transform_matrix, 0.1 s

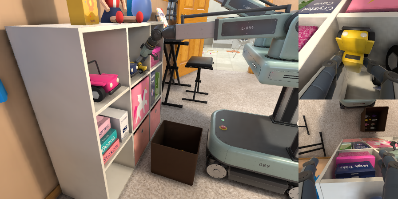R 623 -138 897, 0 0 -100, 0 100 0, 126, tips 0 -75 146, 12 74 147, -12 74 147. L 771 87 639, 59 -25 -76, 16 97 -20, 35, tips 0 39 146, 12 -15 157, -12 -13 156. Camera 340 1044 897, 31 -84 -44, -94 -35 0
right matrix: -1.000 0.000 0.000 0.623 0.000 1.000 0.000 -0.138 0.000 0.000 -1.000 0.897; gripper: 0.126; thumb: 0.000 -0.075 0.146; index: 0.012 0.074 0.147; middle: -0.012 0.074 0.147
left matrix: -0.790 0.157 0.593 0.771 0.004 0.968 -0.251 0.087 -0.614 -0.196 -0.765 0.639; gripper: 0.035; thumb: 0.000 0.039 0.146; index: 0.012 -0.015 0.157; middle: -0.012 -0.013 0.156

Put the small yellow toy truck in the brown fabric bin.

left matrix: -0.790 0.158 0.593 0.771 0.003 0.968 -0.253 0.086 -0.613 -0.198 -0.765 0.638; gripper: 0.020; thumb: 0.000 0.030 0.145; index: 0.012 -0.011 0.156; middle: -0.012 -0.008 0.155
